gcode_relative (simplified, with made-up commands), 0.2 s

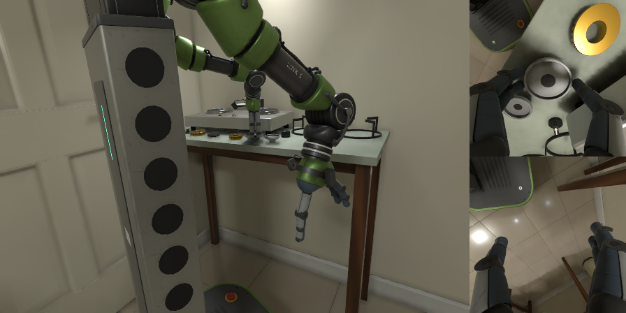R 193 -238 751, 25 0 -97, 97 0 25, 126, tips 0 -75 146, 12 74 147, -12 74 147. L 378 242 852, -1 0 -100, 54 84 0, 75, tips 0 48 146, 12 -45 147, -12 -45 147. Base. Camera -250 -578 1056, 52 81 -28, 83 -56 -6

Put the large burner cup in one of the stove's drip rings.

T2 G91 G1 X0.0 Y0.0 Z0.0 A0.0 B0.0 C0.0 S55.3
T2 M100 (thumb) 0.0 -8.2 -0.5
T2 M100 (index) 0.0 7.0 -0.4
T2 M100 (middle) 0.0 6.5 -0.4
